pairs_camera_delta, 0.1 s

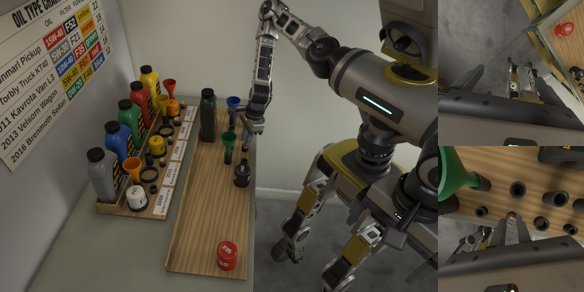R 104 -19 1107, -16 75 64, -30 -66 69, 22. L 276 169 485, 0 72 69, -50 -60 62, 110. Base. Camera 812, 0 -72 -69

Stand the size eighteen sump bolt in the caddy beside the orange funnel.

R: position x=+0 y=-1 z=-1 rotation rx=-0.1 ry=+0.7 rz=+0.6 grip=-22 | L: position x=+0 y=+0 z=+0 | base forward=+0 left=+0 turn_left=+0.0
